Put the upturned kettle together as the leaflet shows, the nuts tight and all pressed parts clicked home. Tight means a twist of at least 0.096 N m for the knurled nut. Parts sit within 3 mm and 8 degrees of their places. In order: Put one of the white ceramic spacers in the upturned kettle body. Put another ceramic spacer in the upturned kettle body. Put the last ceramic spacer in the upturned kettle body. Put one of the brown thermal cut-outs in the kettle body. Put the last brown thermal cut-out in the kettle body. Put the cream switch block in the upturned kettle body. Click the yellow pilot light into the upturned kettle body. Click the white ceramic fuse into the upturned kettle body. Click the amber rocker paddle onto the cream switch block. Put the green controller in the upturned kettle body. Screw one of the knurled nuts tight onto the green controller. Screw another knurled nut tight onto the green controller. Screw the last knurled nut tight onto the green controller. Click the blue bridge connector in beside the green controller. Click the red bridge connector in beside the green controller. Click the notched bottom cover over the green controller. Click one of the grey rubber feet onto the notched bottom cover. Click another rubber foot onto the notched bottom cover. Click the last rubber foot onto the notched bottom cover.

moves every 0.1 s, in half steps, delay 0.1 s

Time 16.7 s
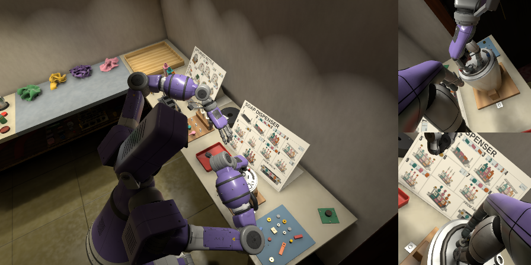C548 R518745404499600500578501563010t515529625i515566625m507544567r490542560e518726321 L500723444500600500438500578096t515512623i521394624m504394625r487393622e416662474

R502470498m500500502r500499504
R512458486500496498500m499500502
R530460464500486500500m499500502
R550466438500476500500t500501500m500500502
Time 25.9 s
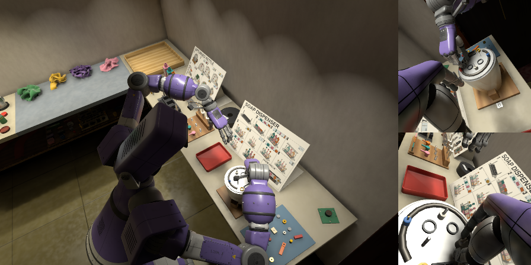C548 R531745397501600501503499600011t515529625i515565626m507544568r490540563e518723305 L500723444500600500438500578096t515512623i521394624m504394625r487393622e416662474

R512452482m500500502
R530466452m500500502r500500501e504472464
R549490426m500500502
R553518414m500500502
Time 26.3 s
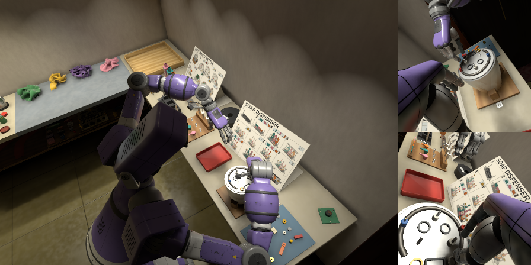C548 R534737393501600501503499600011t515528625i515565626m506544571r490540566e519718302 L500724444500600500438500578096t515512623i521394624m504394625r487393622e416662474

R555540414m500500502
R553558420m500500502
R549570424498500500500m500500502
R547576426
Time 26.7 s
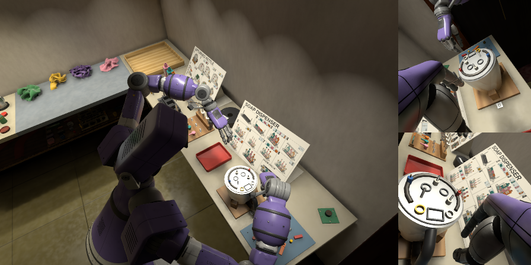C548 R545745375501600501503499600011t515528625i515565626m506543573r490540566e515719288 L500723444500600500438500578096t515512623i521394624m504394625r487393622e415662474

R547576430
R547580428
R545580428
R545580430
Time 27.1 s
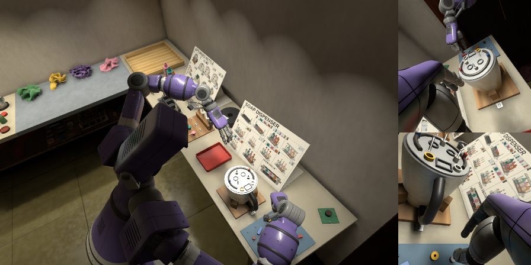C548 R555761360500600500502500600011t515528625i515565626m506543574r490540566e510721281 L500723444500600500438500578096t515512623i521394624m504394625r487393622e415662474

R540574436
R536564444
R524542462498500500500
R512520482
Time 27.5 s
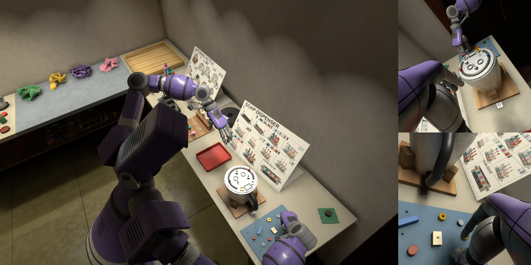C548 R563776347500600501503499600011t515528625i515565626m506543574r490540566e507724279 L500723444500600500438500578096t515512623i521394624m504394625r487393622e415662474

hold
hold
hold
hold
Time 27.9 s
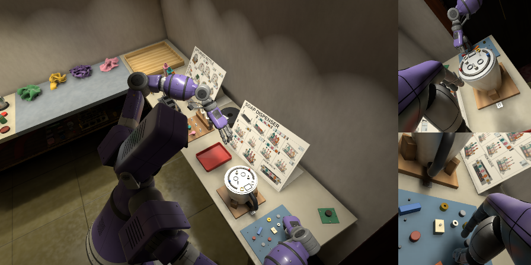C548 R565778345500600500502500600011t515528625i515565626m506543574r490540566e507725280 L500723444500600500438500578096t515512623i521394624m504394625r487393622e416662474

R492498516
R486496534
R480500546e504502510
R482502544e506502512
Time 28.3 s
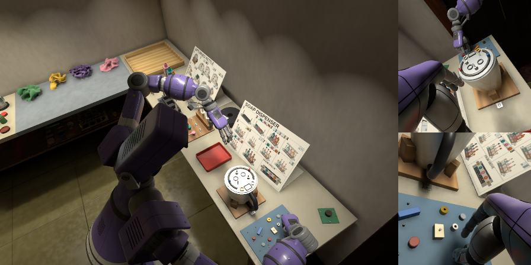C548 R563778348500600500503500600011t515528625i515565626m506543574r490540566e507725280 L500723444500600500438500578096t515512623i521394624m504394625r487393622e416662474

R488502528
hold
hold
R500500500
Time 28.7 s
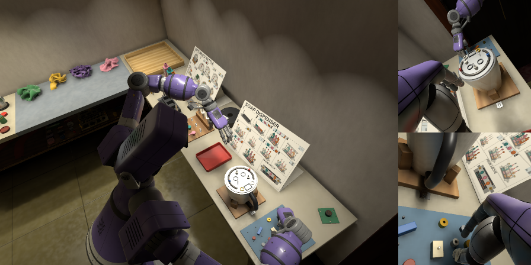C548 R561778354500600500503500600011t515528625i515565626m506543574r490540566e508726282 L500723444500600500438500578096t515512623i521394624m504394625r487393622e416662474

hold
Re504484494
Re512466490
Re514458490
Re512462492
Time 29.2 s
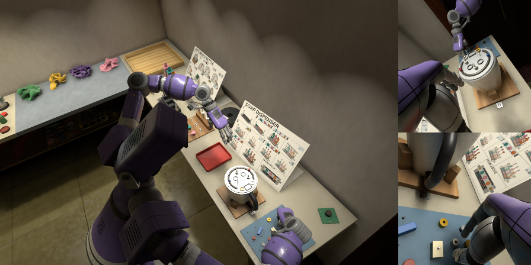C548 R561778354500600499503501600011t515528625i515565626m506543574r490540566e509723281 L500723444500600500438500578096t515512623i521394624m504394625r487393622e416662474

Re512462494
Re512464496
Re512466498
Re510466500
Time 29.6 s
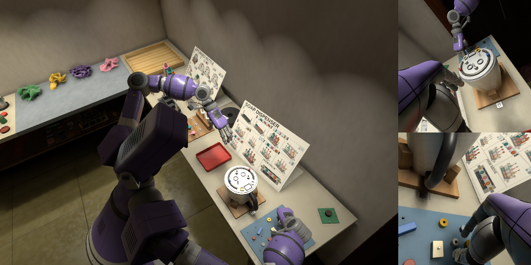C548 R561778354500600499503501600011t515528625i515565626m506543574r490540566e512715280 L500723444500600500438500578096t515512623i521394624m504394625r487393622e416662474

Re510466502
Re510466502
Re510470504
Re508474504
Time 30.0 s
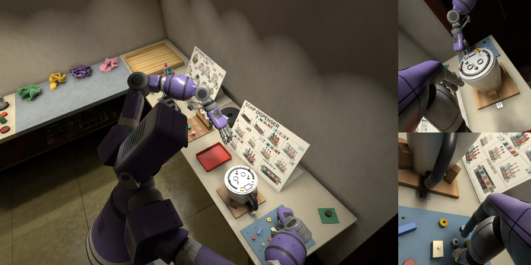C548 R561778354500600499503501600011t515528625i515565626m506543574r490540566e514708280 L500724444500600500438500578096t515512623i521394624m504394625r487393622e416662474

hold
hold
hold
R500512508
R500522516
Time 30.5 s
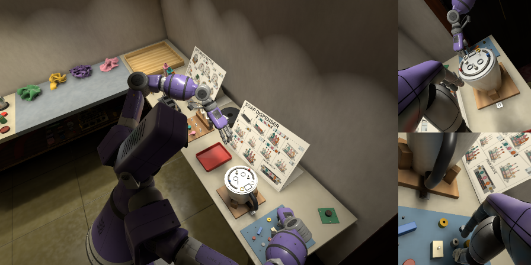C548 R561778354500600500503500600011t515528625i515565626m506543574r490540566e515704281 L500723444500600500438500578096t515512623i521394624m504394625r487393622e416662474

R500526516
R500522512
R500522504
R500518502
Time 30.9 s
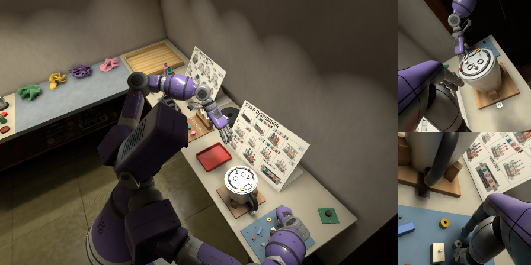C548 R561783357500600500503500600011t515528625i515565626m506543574r490540566e516707284 L500723444500600500438500578096t515512623i521394624m504394625r487393622e416662474

R500512500
hold
hold
hold
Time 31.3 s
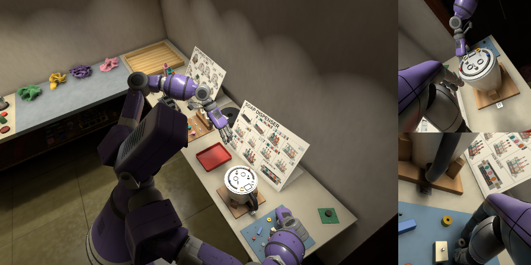C548 R561785357500600500502500600011t515528625i515565626m506543574r490540566e516708284 L500723444500600500438500578096t515512623i521394624m504394625r487393622e416662474

Rt500506500i500495500
hold
Ri500494500
Rt500505500i501494500
Rt500505500i501494500
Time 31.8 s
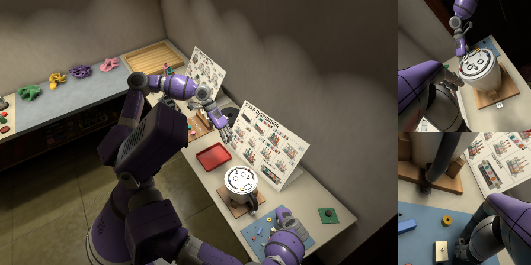C548 R561785357500600500503500600003t515534625i516560626m506543574r490540566e516708284 L500723444500600500438500578096t515512623i521394624m504394625r487393622e416662474

Rt500502499i501497499
Rt500506497i501493497m500500498r500500499
Rt500509496i501491496m500500497r500500497
R498492500502498500500t501509497m500500497
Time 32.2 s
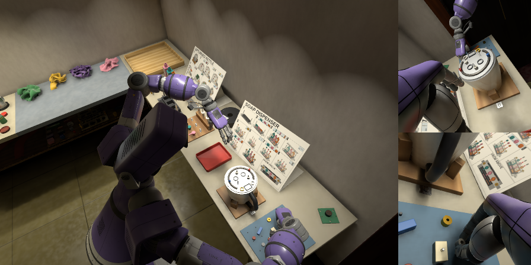C548 R561785357500600500503500600001t515534624i516558625m506544573r490540565e516708284 L500723444500600500438500578096t515512623i521394624m504394625r487393622e416662474

R496476502502494500500t501509498m500500497r500500497
R490452508500486500500m500500497r500500497e504474496
R480430518500474500500t502509498m500500497
R472414524500468500500m500500497r500500497
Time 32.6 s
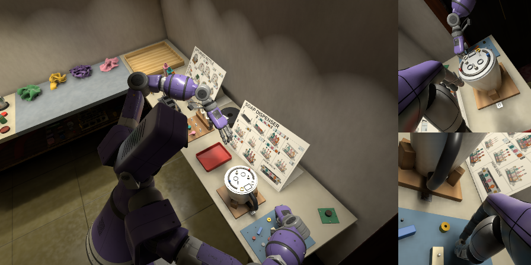C548 R559779358500600500496500600001t515535624i516557625m507544570r490540561e516706284 L500723444500600500438500578096t515512623i521394624m504394625r487393622e416662474

R468406526500466502500
R466404526498464502500i501492498m500500497r500501497
R466402528500464500500e512464516
R464406530500464500500t501509497m500500497r500501498e512464518
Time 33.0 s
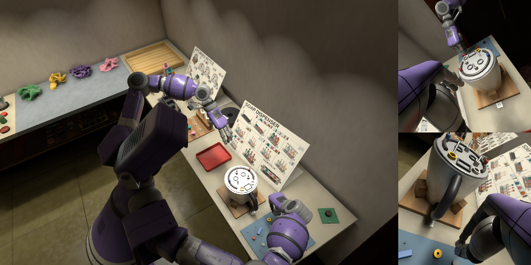C548 R553759363500600500471500596001t515535624i516558626m507544566r490541558e518700284 L500723444500600500438500578096t515512623i521394624m504394625r487393622e416662474

R460406534500464502500e514466526
R450422540498466502500e514474530
R438438550500466500500m500501498r500501499e516478536
R428462555500466502500e516486540
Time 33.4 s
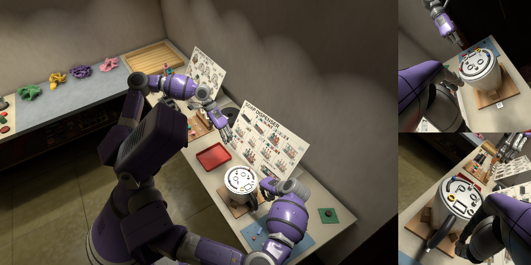C548 R543741371501600500448500585000t515536624i516558626m507544564r490541557e520693289 L500723444500600500438500578096t515512623i521394624m504394625r487393622e416662474

R420472563500464502500e518490552
R420478565500464500500e518492558
R418482565500464500500e516492560
R432492551500466502500e514496560
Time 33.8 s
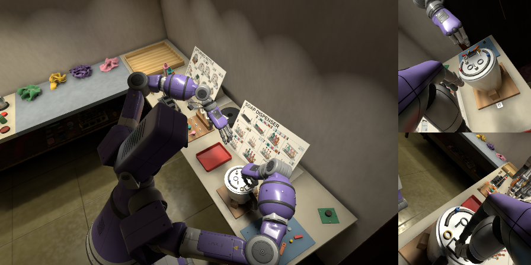C548 R527736384501600500428500569001t515536624i516558626m507545563r490542556e523690298 L500724444500600500438500578096t515512623i521394624m504394625r487393622e416662474

R454506536500466502500
R476516520500472500500
hold
hold
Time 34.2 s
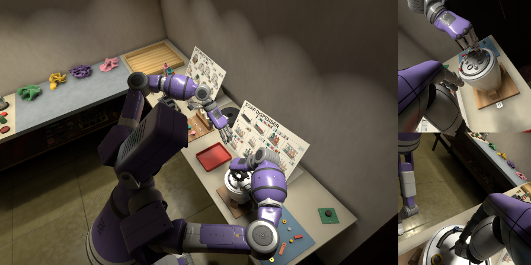C548 R518737390500600500415500552001t515536624i516558626m507545563r490542556e525690309 L500723444500600500438500578096t515512623i521394624m504394625r487393622e416662474

R500500498
hold
R500502500502500504500
R502506500502500508500
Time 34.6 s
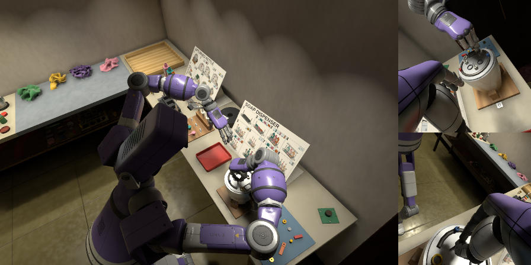C548 R518737390500600500415500552001t515536624i516558626m507545563r490542556e525691309 L500723444500600500438500578096t515512623i521394624m504394625r487393622e416662474

R502508500502500506500
R500508500
R500510500
R500516500
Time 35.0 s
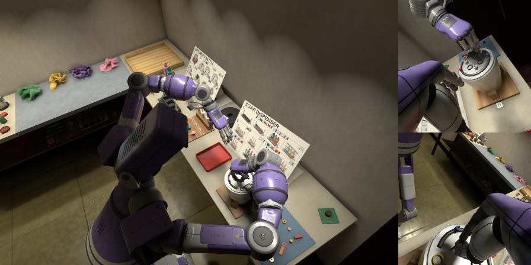C548 R518738390497600501415497552001t515536624i516558626m507545563r490542556e525692309 L500723444500600500438500578096t515512623i521394624m504394625r487393622e416662474

R500518500
R500518500
R500520500
R500520500
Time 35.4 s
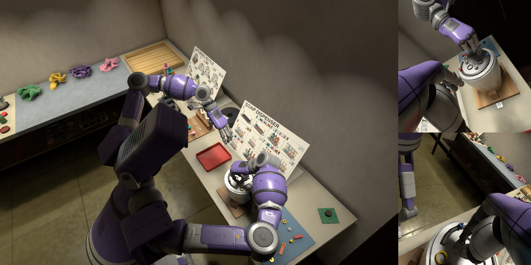C548 R518742390497600501415496552001t515536624i516558626m507545563r490542556e525694309 L500723444500600500438500578096t515512623i521394624m504394625r487393622e416662474

R500516500
R500510500
hold
hold
